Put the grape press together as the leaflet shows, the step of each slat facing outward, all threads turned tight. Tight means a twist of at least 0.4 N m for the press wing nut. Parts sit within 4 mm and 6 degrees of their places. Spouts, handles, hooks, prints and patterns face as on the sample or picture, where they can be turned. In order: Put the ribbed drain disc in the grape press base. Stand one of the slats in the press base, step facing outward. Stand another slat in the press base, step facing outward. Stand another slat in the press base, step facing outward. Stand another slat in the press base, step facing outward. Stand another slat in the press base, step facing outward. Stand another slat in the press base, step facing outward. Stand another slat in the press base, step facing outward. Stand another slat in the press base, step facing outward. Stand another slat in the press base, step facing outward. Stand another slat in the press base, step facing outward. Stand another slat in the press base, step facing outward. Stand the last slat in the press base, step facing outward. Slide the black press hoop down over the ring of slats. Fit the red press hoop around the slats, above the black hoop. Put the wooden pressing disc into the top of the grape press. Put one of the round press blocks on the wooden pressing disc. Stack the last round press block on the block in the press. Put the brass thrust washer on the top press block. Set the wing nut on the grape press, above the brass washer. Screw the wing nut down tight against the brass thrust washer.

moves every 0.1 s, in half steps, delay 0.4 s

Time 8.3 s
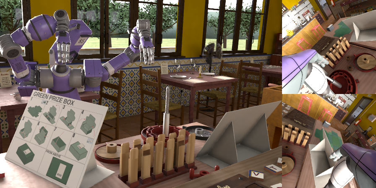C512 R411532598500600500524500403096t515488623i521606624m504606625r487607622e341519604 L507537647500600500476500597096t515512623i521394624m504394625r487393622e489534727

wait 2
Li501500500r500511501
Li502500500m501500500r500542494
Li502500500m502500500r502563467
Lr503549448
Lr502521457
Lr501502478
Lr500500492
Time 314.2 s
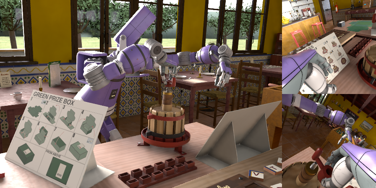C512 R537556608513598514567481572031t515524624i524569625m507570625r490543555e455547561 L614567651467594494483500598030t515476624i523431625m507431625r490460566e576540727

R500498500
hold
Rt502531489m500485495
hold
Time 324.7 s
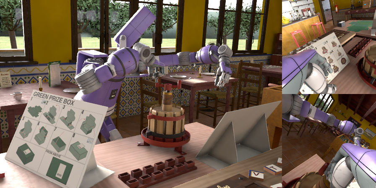C512 R524559622517597519563475573000t521544580i518545623m506544574r490540566e444551560 L614567651467594494483500598030t515476624i523431625m507431625r490460566e576540727

R591502471i499503501
R574502441e535502515
R551500420e507502503
R523500406e487502494
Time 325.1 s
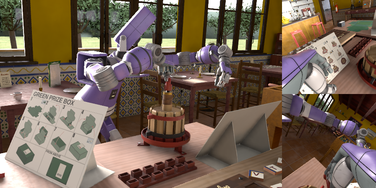C512 R540559633516597519563475574000t521544580i517547624m506544574r490540566e462548563 L614567651467594494483500598030t515476624i523431625m507431625r490460566e576540727

R486502405i500501500
R455502414
R430502435i500499500
R410502463i500502501
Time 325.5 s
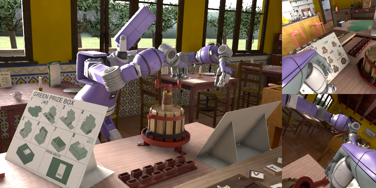C512 R554560619516597520563474574000t521544580i517550625m506544574r490540566e470549567 L614567651467594494483500598030t515476624i523431625m507431625r490460566e576540727

R407500497i500501500
R407500530e419498487
R426502559e438494493
R449502580i499502501
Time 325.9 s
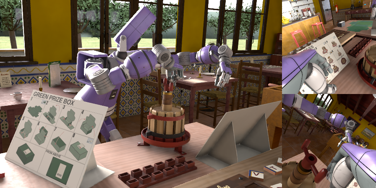C512 R543560603517597520563474573000t521544580i517549625m506544574r490540566e459552563 L614567651467594494483500598030t515476624i523431625m507431625r490460566e576540727

R481502592i499503501
R513502593
R538502581
R550502555e570490512
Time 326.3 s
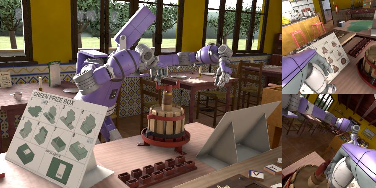C512 R525560612517597519563474573000t521544580i518546624m506544574r490540566e442552560 L614567651467594494483500598030t515476624i523431625m507431625r490460566e576540727

R551500531e559490514
R540500514e542494512
R529500506
hold
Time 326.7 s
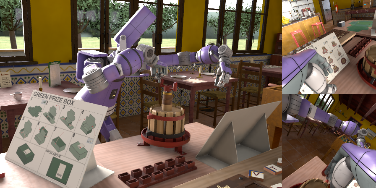C512 R529561630516597519563475574000t521544580i517548625m506544574r490540566e451550561 L614567651467594494483500598030t515476624i523431625m507431625r490460566e576540727

hold
R500500498
hold
R508500499
